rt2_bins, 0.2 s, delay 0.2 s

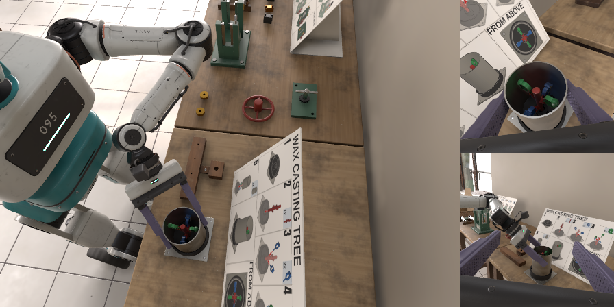R 247 -292 295, 59 80 -7, 80 -59 -7, 128. L 451 -88 93, 58 -48 -65, -64 -77 0, 88. Base. Camera 629 -199 794, -17 43 -88, 95 30 -4

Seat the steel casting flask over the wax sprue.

0 128 128 128 128 128 128 0 128 128 128 128 128 128 32 128 128 128
